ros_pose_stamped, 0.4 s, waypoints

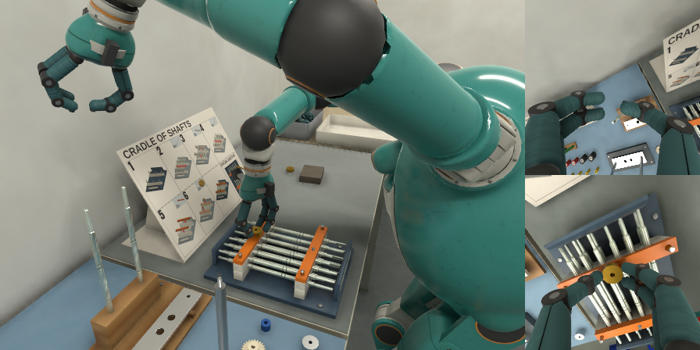R 420 171 87, 1 0 -100, -35 -94 0, 25, tips 0 -22 145, 12 20 146, -12 20 146. L 615 410 410, 51 10 -86, -43 -83 -35, 19, tips 0 18 129, 12 -17 131, -12 -17 130. Base. Camera 153 796 554, 34 -83 -43, -93 -38 1
right_pose: {position: {x: 0.4202, y: 0.1707, z: 0.0873}, orientation: {x: -0.984, y: 0.178, z: -0.007, w: 0.001}}
right_gripper: {position: 0.0250}
right_thumb: {thumb_x: 0.0000, thumb_y: -0.0219, thumb_z: 0.1448}
right_index: {index_x: 0.0115, index_y: 0.0202, index_z: 0.1462}
right_middle: {middle_x: -0.0115, middle_y: 0.0202, middle_z: 0.1460}
left_pose: {position: {x: 0.6155, y: 0.4104, z: 0.4102}, orientation: {x: -0.927, y: 0.261, z: -0.239, w: 0.119}}
left_gripper: {position: 0.0185}
left_thumb: {thumb_x: 0.0000, thumb_y: 0.0184, thumb_z: 0.1294}
left_index: {index_x: 0.0115, index_y: -0.0175, index_z: 0.1306}
left_middle: {middle_x: -0.0115, middle_y: -0.0169, middle_z: 0.1305}
base: {forward: 0.0000, left: 0.0000, turn_left: 0.000}

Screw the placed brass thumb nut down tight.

right_pose: {position: {x: 0.4206, y: 0.1696, z: 0.0864}, orientation: {x: -0.901, y: 0.433, z: -0.007, w: 0.002}}
right_gripper: {position: 0.0251}
right_thumb: {thumb_x: 0.0000, thumb_y: -0.0218, thumb_z: 0.1446}
right_index: {index_x: 0.0115, index_y: 0.0181, index_z: 0.1459}
right_middle: {middle_x: -0.0115, middle_y: 0.0153, middle_z: 0.1457}
left_pose: {position: {x: 0.6153, y: 0.4102, z: 0.4107}, orientation: {x: -0.927, y: 0.261, z: -0.239, w: 0.119}}
left_gripper: {position: 0.0186}
left_thumb: {thumb_x: 0.0000, thumb_y: 0.0186, thumb_z: 0.1295}
left_index: {index_x: 0.0115, index_y: -0.0176, index_z: 0.1305}
left_middle: {middle_x: -0.0115, middle_y: -0.0171, middle_z: 0.1305}
base: {forward: 0.0000, left: -0.0002, turn_left: 0.000}
